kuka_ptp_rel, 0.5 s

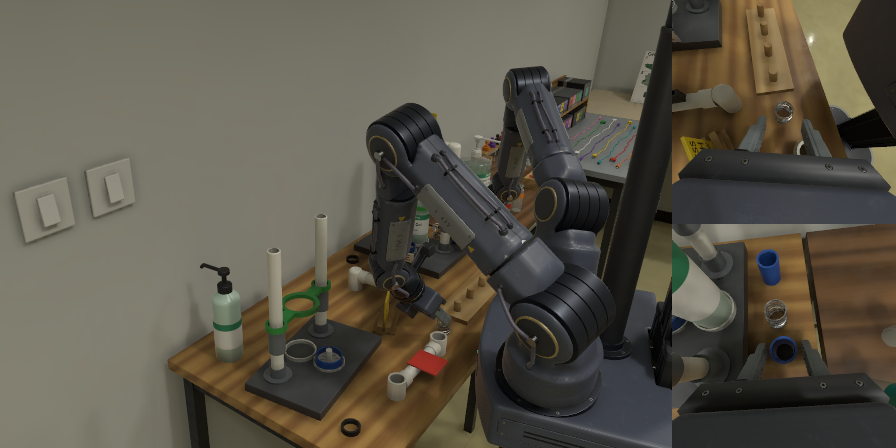R joints 55 42 -20 98 94 32 42, 339 -618 25, 55 -15 -82, -26 -97 0, 50. L joints -29 63 -3 110 60 32 33, 295 -125 66, -33 -59 -74, -87 49 0, 50. Torso joints 525. Base. Camera 106 974 791, 32 -84 -43, -93 -36 1

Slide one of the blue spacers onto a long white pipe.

R: PTP_REL {A1 0.02, A2 0.12, A3 -0.01, A4 -0.17, A5 -0.07, A6 0.02, A7 0.11}
R: GRIP(20.7)
